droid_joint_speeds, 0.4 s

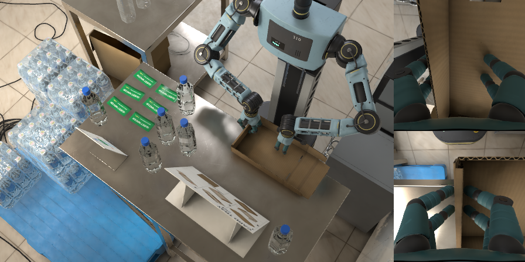R joints 48 20 -82 101 50 -90 -11, 354 -10 31, 0 0 -100, 2 100 0, 13, tips 19 -15 128, 19 14 128, -19 14 128, -19 -15 129. L joints 65 50 -101 115 -110 74 70, 324 170 25, -16 0 -99, 99 3 -16, 75, tips 19 45 132, 19 -46 131, -19 -46 132, -19 46 131. Torso joints 816. Base. Camera 1236 439 1840, -35 -31 -88, -59 81 -5

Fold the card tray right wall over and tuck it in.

[0.13, 0.10, 0.17, 0.20, 0.19, -0.21, -0.01, 0.75, 0.000, -0.009, 0.004, 0.000, 0.009, 0.004, 0.000, 0.008, 0.004, 0.000, -0.007, 0.003, 0.00, 0.00, 0.00, 0.00, 0.00, 0.00, 0.00, 0.31, 0.000, 0.003, 0.001, 0.000, 0.000, 0.000, 0.000, 0.000, 0.000, 0.000, 0.000, 0.000, 0.000, 0.000, 0.000, 0.000]
